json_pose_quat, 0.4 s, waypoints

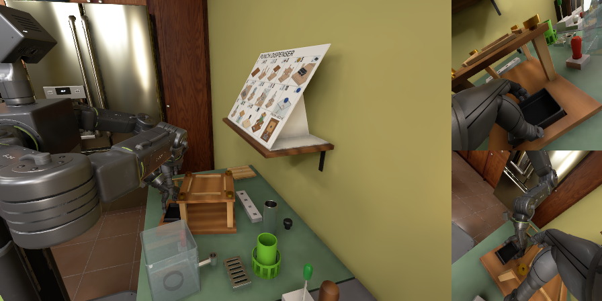R 412 -100 209, 0 0 -100, 0 100 0, 81, tips 13 -18 99, 18 96 101, 3 98 101, -11 98 98, -24 95 80. L 416 10 32, -2 -24 -97, -96 27 -4, 57, tips 13 -4 104, 20 -73 106, 5 -73 105, -9 -36 47, -18 -36 43. Base. Camera 412 -735 549, 26 90 -36, 96 -29 -2
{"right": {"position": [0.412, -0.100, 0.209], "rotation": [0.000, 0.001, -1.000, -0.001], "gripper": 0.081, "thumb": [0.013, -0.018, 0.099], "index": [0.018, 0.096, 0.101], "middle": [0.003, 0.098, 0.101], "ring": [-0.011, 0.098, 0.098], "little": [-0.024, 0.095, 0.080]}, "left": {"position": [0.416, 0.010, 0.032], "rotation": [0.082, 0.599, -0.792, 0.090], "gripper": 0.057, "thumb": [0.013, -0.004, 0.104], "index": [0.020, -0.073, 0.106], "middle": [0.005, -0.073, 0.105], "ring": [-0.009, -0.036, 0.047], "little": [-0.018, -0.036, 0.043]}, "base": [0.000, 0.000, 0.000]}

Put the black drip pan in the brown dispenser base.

{"right": {"rotation": [0.000, 0.001, -1.000, 0.000], "thumb": [0.013, -0.019, 0.099], "index": [0.017, 0.098, 0.099], "middle": [0.004, 0.098, 0.101], "ring": [-0.011, 0.097, 0.098], "little": [-0.024, 0.095, 0.081]}, "left": {"rotation": [0.082, 0.598, -0.792, 0.091], "gripper": 0.063, "thumb": [0.013, 0.000, 0.104], "index": [0.020, -0.077, 0.106], "middle": [0.005, -0.077, 0.105]}}
